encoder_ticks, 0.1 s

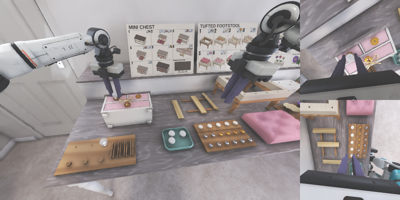R joints 103 56 -83 93 -82 107 -50, 470 -320 213, 1 0 -100, -100 0 -1, 17. L joints 101 28 -95 69 -81 93 27, 568 185 153, 1 0 -100, -25 -97 0, 35. Torso joints 292. Base. Head 0 42. Camera 153 0 488, 74 0 -67, 0 -100 0
3216,2682,1104,3111,1118,3263,1474,17,3200,2362,963,2832,1129,3109,2351,35,292,0,0,2048,2049,2527

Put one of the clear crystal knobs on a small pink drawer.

3216,2681,1104,3109,1118,3263,1474,17,3188,2361,976,2831,1113,3114,2045,25,292,0,0,2048,2049,2526
